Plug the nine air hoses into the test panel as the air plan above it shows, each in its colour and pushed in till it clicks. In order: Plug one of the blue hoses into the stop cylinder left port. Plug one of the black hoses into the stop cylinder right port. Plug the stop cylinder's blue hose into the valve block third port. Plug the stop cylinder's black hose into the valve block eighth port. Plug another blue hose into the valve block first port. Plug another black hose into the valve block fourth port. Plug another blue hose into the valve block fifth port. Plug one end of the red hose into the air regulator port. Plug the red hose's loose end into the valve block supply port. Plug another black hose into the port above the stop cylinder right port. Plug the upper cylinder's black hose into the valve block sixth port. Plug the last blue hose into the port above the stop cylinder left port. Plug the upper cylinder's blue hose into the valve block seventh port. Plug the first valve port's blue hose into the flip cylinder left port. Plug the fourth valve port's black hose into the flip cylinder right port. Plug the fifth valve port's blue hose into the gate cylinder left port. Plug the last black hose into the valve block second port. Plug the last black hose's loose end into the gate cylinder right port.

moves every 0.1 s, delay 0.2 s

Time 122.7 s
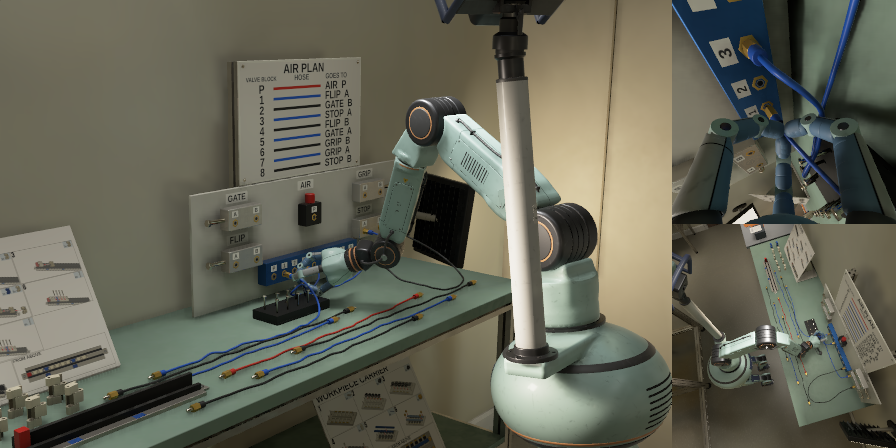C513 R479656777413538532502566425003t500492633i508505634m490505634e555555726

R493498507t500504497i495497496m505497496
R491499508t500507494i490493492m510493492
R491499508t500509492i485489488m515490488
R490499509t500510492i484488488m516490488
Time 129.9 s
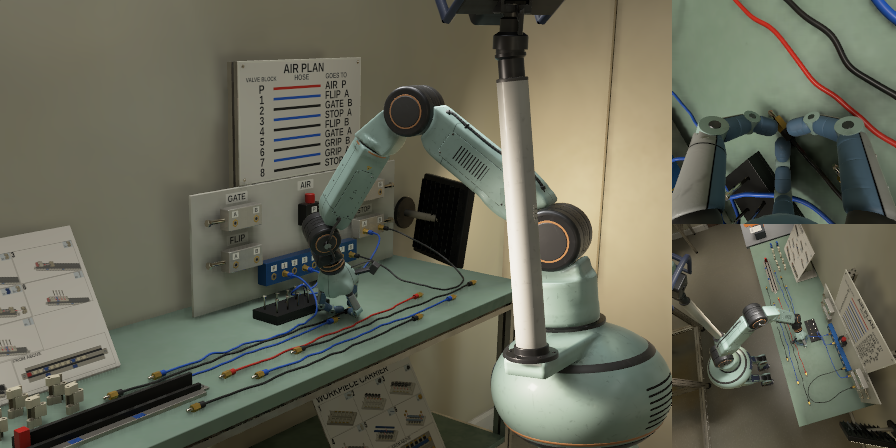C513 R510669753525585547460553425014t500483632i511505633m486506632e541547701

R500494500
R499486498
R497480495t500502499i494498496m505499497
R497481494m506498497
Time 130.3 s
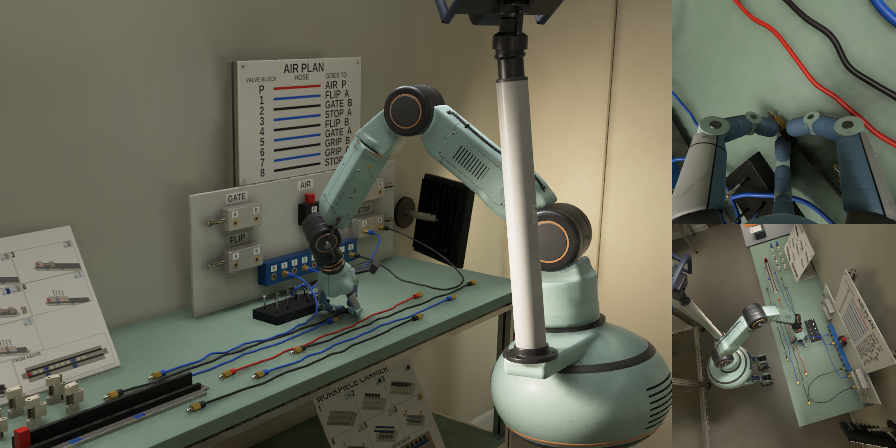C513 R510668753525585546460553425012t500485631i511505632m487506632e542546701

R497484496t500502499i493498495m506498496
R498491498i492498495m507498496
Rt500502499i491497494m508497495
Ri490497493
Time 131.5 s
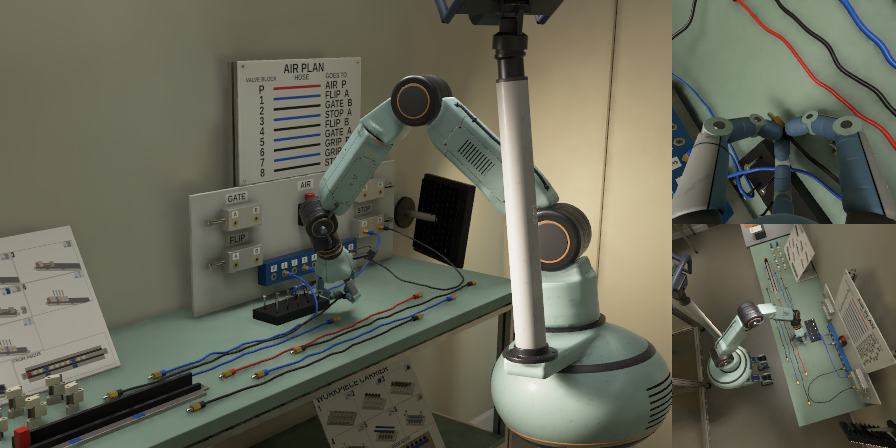C513 R509660751525585547460553425008t500489629i511504632m488505631e545541698

R506477511497489512500
R510474522497487516500t500502499
R514476535498487518500
R518479546500487520500
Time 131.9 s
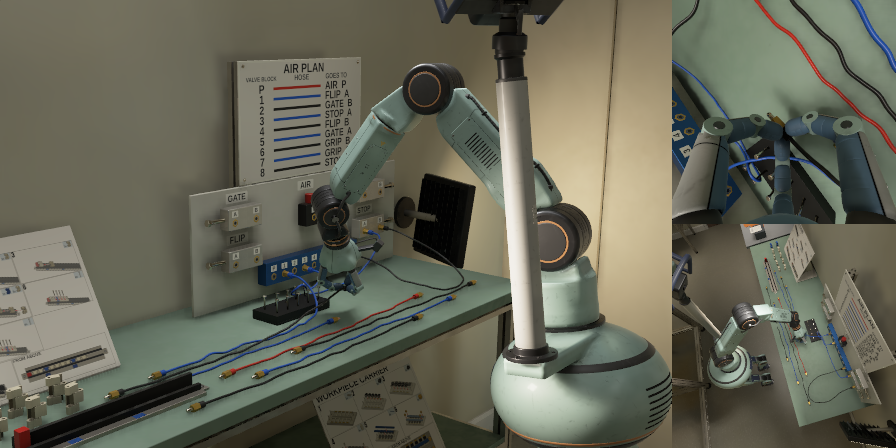C513 R510654753512588546462547420008t500490628i511504632m488505631e553534697

R516481548503486519500
R512480544505486518500
R504476538507484518500
R495472531509483517500
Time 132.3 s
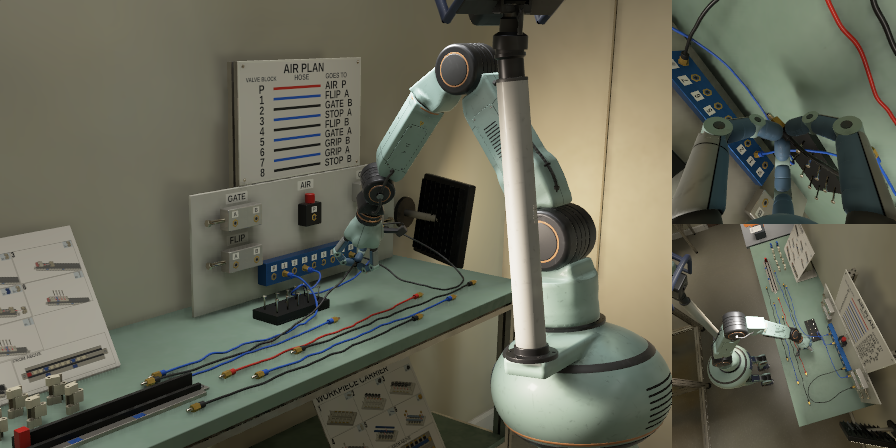C513 R515644770478586545468537413008t500490628i511504632m488505631e569525701

R488474526511482517500
R483484521510481517500
R480503519508480516500
R479523518507480516500
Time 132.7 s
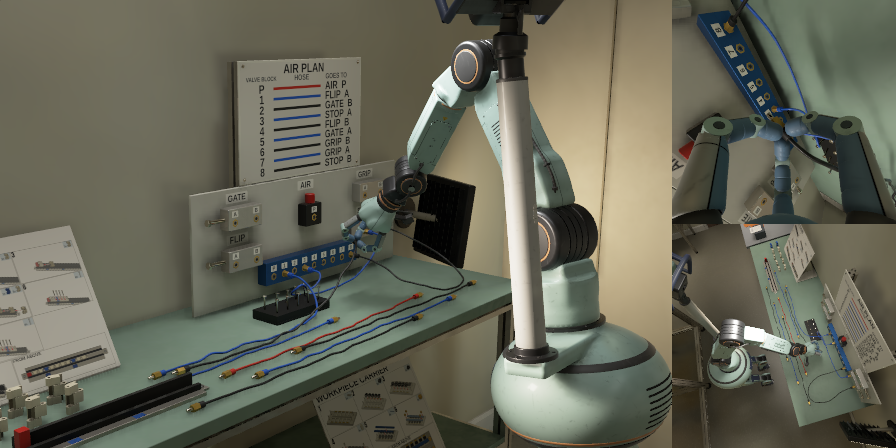C513 R513634784447571545480541411008t500490628i511504632m488505631e576525706

R480538518507480516500
R481546517506482516500
R484545515505486514500
R485541513504490510500
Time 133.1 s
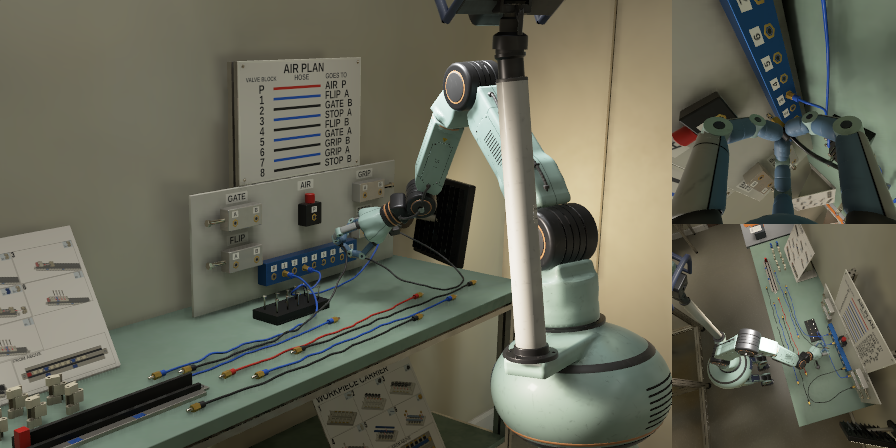C513 R504640791420551532496549413008t500490628i511504632m488505631e573538724

R487528511504494507500
R490515508504496505500
R494507505502498503500
hold
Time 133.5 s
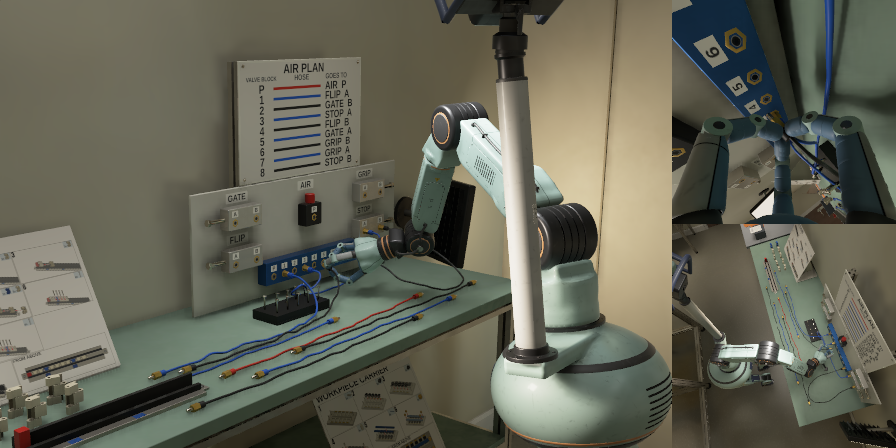C513 R497655797409536521503554416007t500490628i511504632m488505631e570560739

hold
hold
R498501501
R497502502
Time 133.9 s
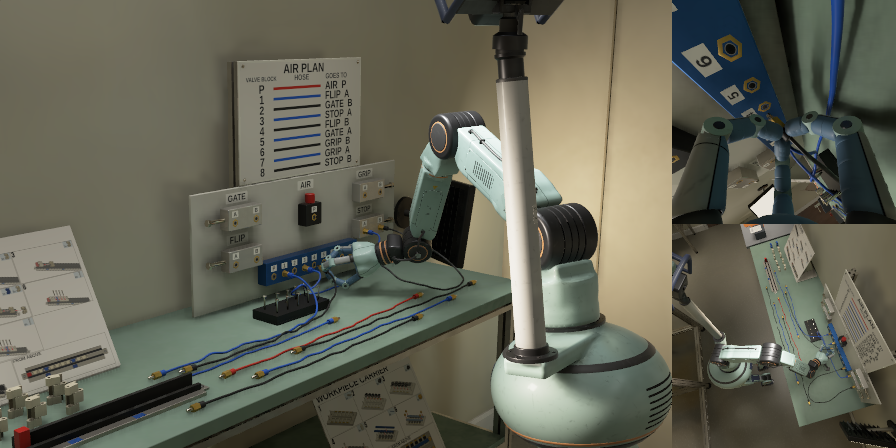C513 R495657798408534520503556417008t500490628i511504632m488505631e569564741

R496502503
R496502503
R495501504
R494501505
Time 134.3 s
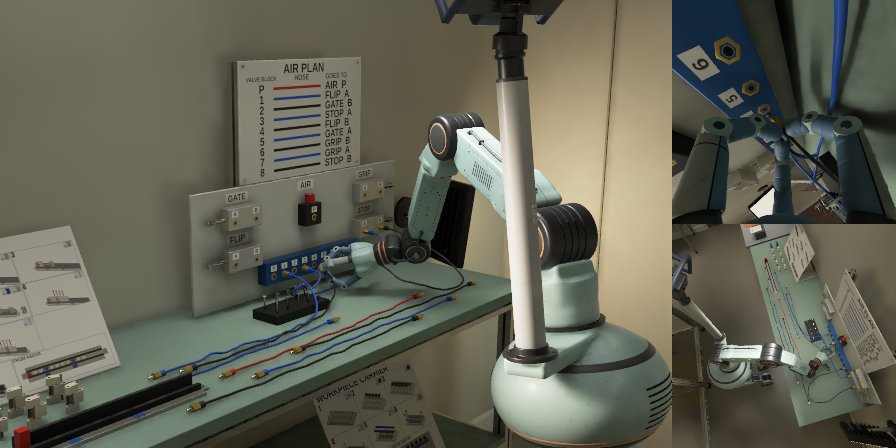C513 R494657799408534520503556417008t500490628i511504632m488505631e568565741

R495500505
R497498505t500501501i488496490
R499497505
R500495506t500503501i487494491m512494492
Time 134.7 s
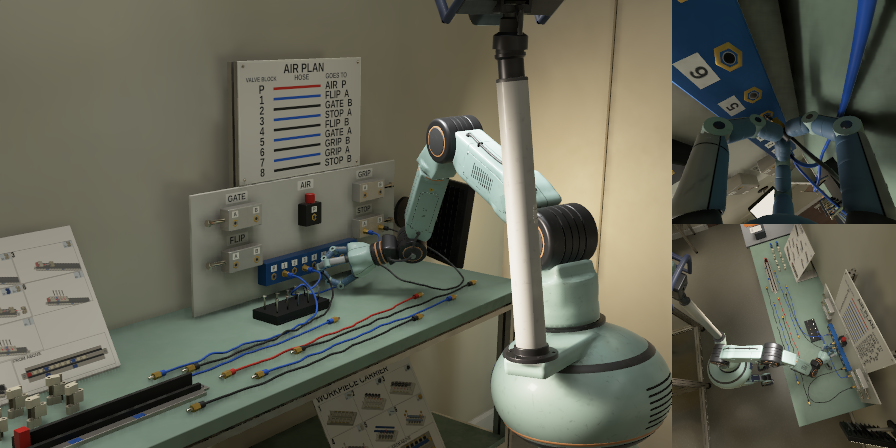C513 R492658801408534519503556417007t500490627i511504632m488505631e568566742

R499495507
R499496507
hold
hold
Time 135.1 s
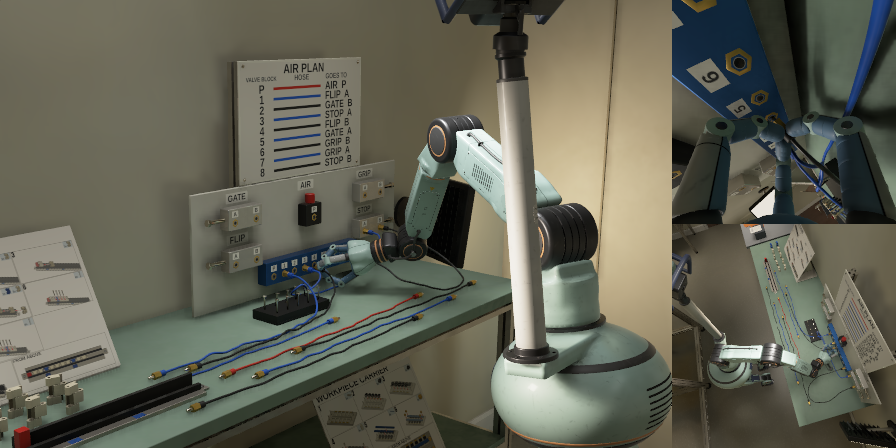C513 R493657802408534519503556417006t500492627i511505632m488506632e568566742

hold
R498496503t500504498i481491484m518491486
R497494503t500506496i478490481m520489482
R496495504m521489482
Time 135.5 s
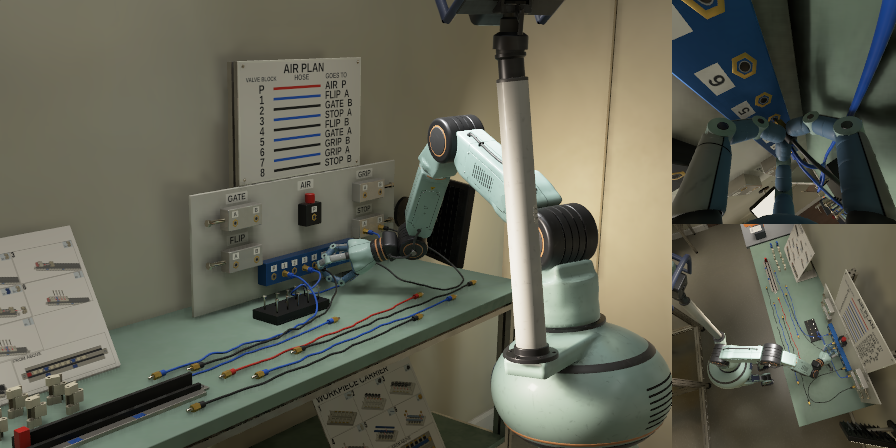C513 R493656803408534519503556417006t500493627i511505632m488506632e568566742

R495497504t500507495i478490481
R493497506
R490497508
R487497510
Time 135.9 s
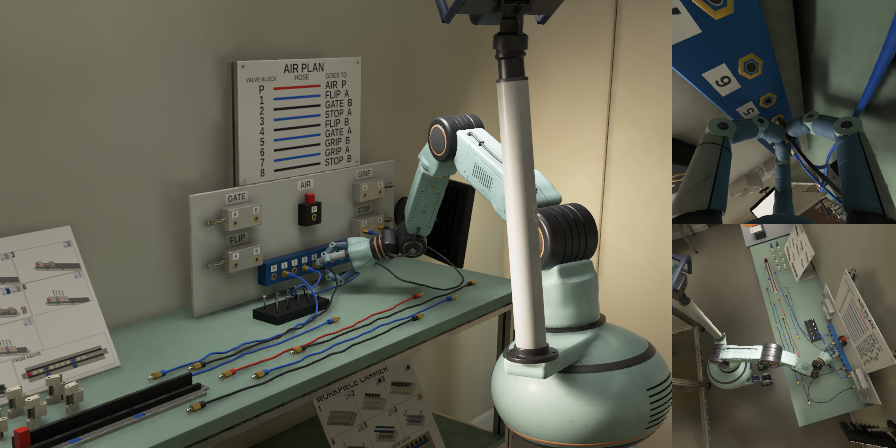C513 R492655803408534519503555417006t500493628i511505632m488506632e568566742

R486498511
R487498510
R488499509
R493499504500500500500
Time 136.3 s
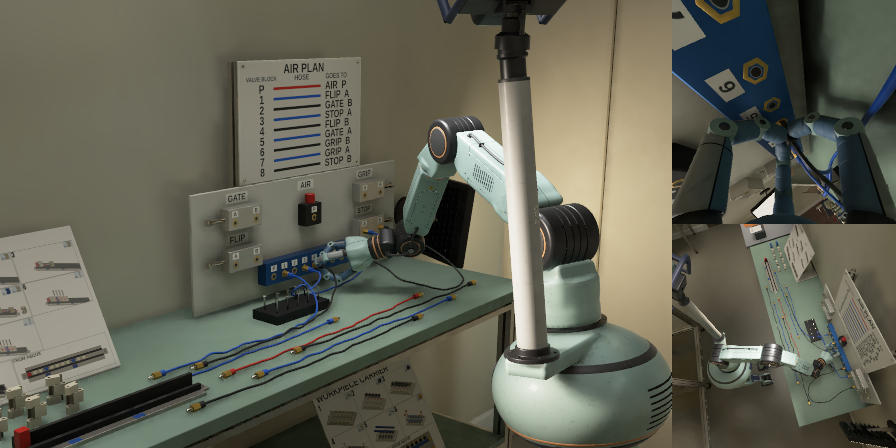C513 R491655805408534520503556417006t500495627i511507632m487507632e568567742

R498499500
R498499500
R498498501
hold
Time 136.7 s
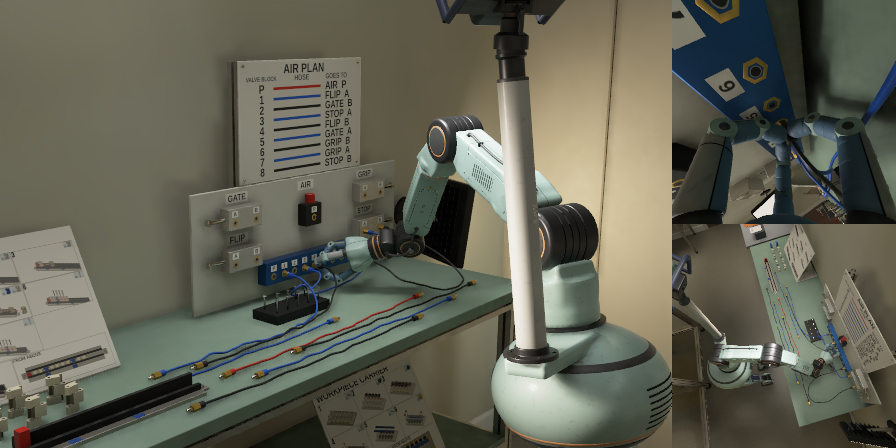C513 R491655804408534521502556417006t500494627i511506632m488506632e568566742

hold
R500500500500500500500
hold
hold
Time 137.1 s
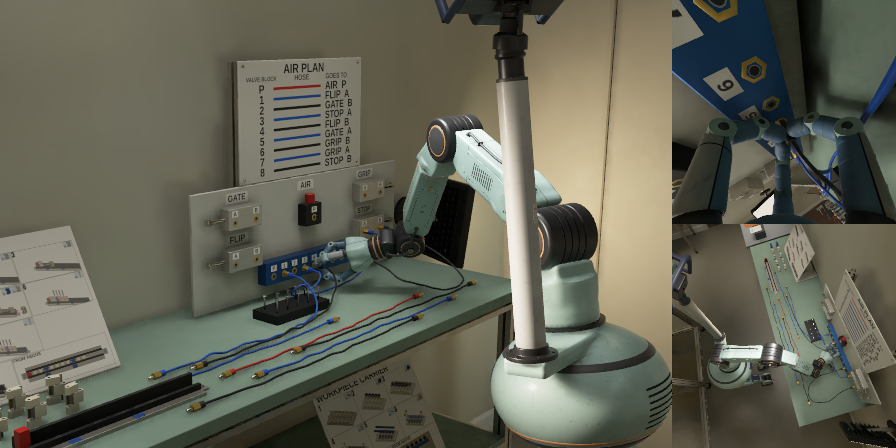C513 R491655804408534520502556417006t500494628i511506632m488505632e568566742

hold
R500500500
hold
hold
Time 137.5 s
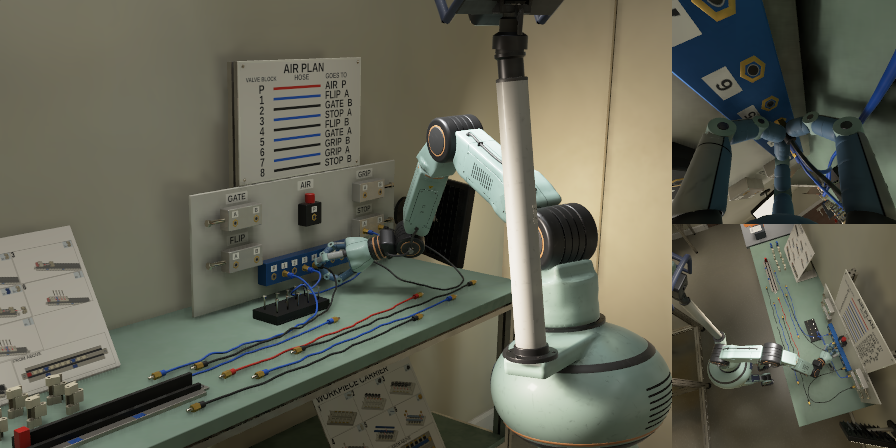C513 R491655804408534520502556417006t500493628i511505632m488505632e568566742

hold
Rt500505496i484492488m516493488
R499499501t500502499i495498497m505498497
R498498502t500499500i501501500m499501500
Rt500496500i503502500m497502500
R498498501t500493501i505503500m495503500
Rt500488504i506504500m495505500
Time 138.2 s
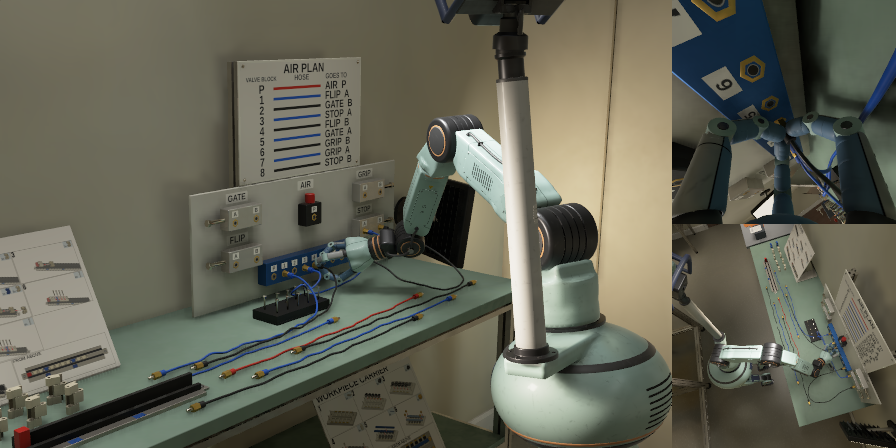C513 R491655804408534520502555417006t500493628i511505632m487505633e568566741

R499499501500499500500t500485506i505504500m497504500
Rt500484507i502502500m499502500
Rt500484508m501501500
Rt500484508i499500500
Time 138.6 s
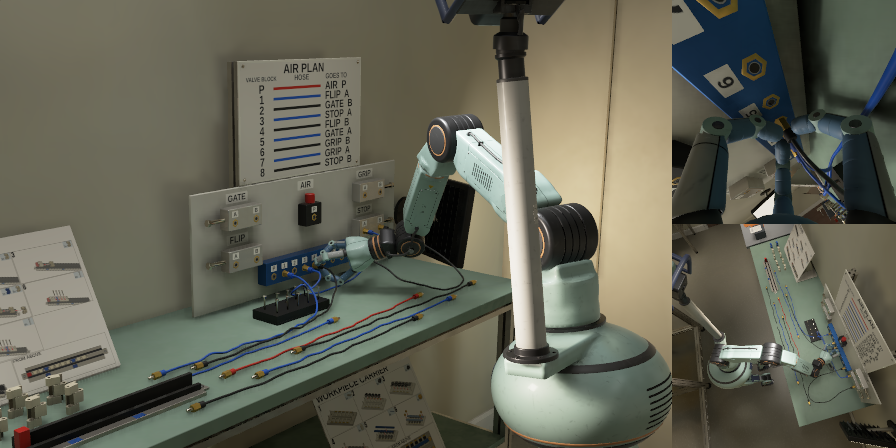C513 R492655804408534520502556417018t500489627i517509632m482509633e568566741

Rt500484508
Rt500483508
R497498504499500499500t500483508
R502494503496505495500t500483508
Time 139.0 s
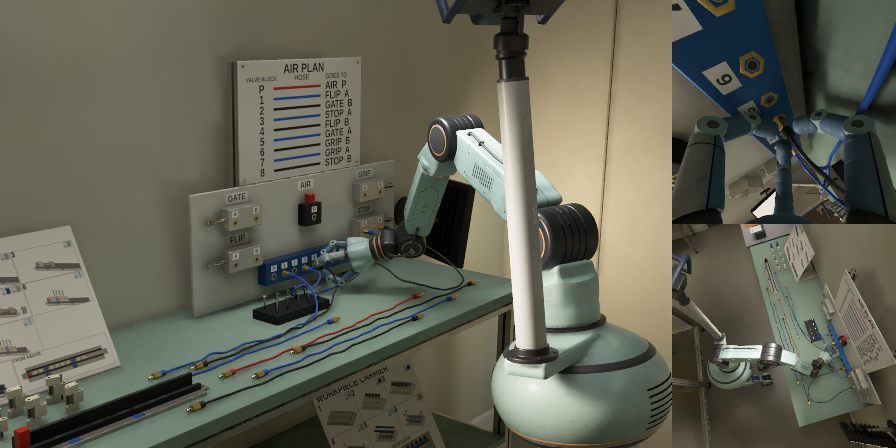C513 R492655803408534521502556417021t500484629i517509632m483510632e568566741

R507489501492511490500t500484507
R512484492488517484500t500487505
R515480479486521481500t500494502
R513475460486523480500t500509497
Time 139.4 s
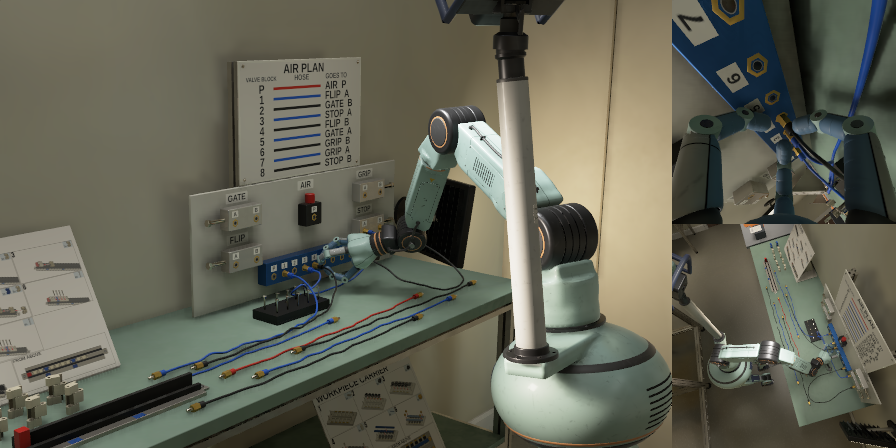C513 R494653803413540527497551414028t500472636i517509632m483510632e568559738

R507474446487523480500t500513495
R501478439488522481500t500512495
R497485435489520482500
R493492435491518483500
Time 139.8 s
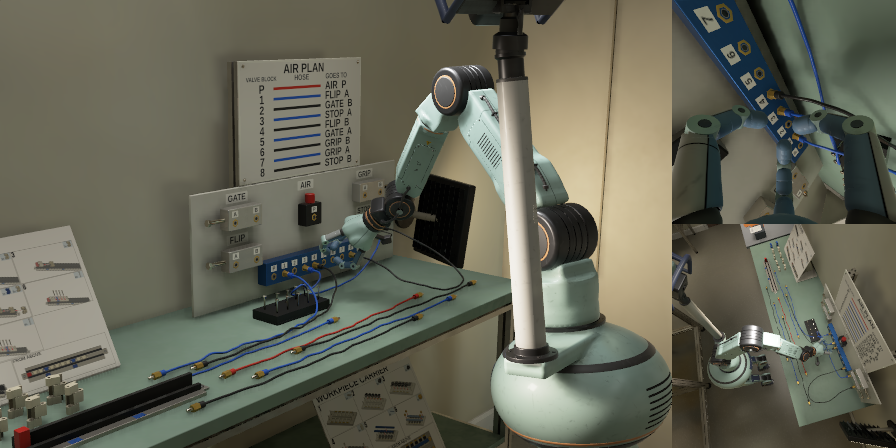C513 R500644789439568541479537409027t500474635i517509632m483510632e568535716

R490499437493517483500
R489504439494518483500
R489508438494518482500
R490514440496518481500
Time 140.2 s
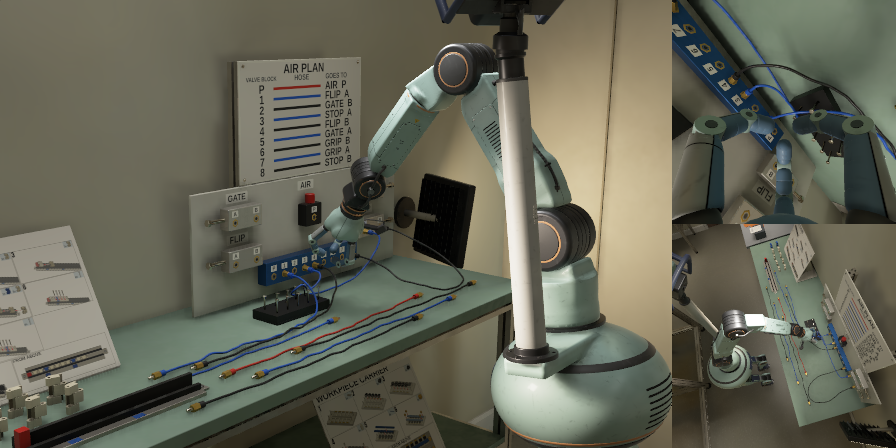C513 R498640763469584545462532413023t500480633i517509632m483510632e566526698

R491520444498518480500
R494528450499519479500
R498532461500519479500
R501527480501515485500
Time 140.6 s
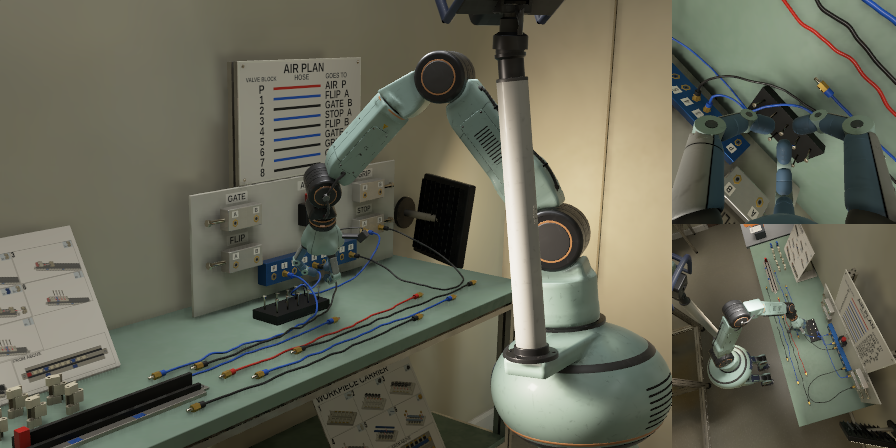C513 R495645738505590544449540423023t500480633i517509632m483510632e553531689

R503518495501509491500
R503508501500504496500
hold
hold
